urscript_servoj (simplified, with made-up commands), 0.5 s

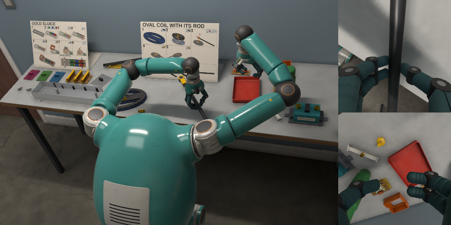R joints 116 86 -54 102 98 -107 -22, 524 -316 201, 15 -5 -99, 39 92 1, 38, tips 0 -30 132, 12 25 130, -12 25 130. L joints 122 27 -66 95 -87 99 41, 427 -90 75, 1 -1 -100, 58 -81 1, 13, tips 0 15 144, 12 -15 146, -12 -14 146. Torso joints 326. Base. Camera -732 -520 1234, 65 33 -69, 30 -94 -16
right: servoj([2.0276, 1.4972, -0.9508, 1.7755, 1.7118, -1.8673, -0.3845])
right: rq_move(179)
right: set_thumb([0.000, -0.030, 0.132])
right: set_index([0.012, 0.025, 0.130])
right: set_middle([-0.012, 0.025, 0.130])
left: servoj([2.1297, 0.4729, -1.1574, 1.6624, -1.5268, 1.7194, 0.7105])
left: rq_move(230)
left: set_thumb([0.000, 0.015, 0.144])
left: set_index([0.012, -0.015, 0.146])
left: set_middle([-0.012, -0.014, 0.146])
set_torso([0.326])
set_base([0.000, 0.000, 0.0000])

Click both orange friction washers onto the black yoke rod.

right: servoj([2.0384, 1.3396, -1.0294, 1.5609, 1.6545, -1.8379, -0.4976])
right: rq_move(184)
right: set_thumb([0.000, -0.026, 0.130])
right: set_index([0.012, 0.025, 0.131])
right: set_middle([-0.012, 0.026, 0.130])
left: servoj([2.1294, 0.5056, -1.1410, 1.6845, -1.5239, 1.7356, 0.3329])
left: rq_move(255)
left: set_thumb([0.000, -0.013, 0.128])
left: set_index([0.012, 0.009, 0.135])
left: set_middle([-0.012, 0.007, 0.135])
set_torso([0.325])
set_base([0.000, 0.000, 0.0002])
